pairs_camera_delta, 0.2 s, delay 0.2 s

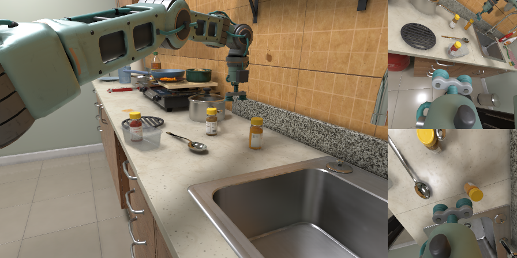R 133 -93 850, 1 95 32, 95 -11 30, 40. L -459 -174 930, 80 60 7, 10 -2 -99, 40. Camera 334, 0 -95 -30

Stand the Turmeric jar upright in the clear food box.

R: position x=+46 y=+3 z=-7 rotation rx=+0.2 ry=-1.8 rz=-1.0 | L: position x=+0 y=+0 z=+0
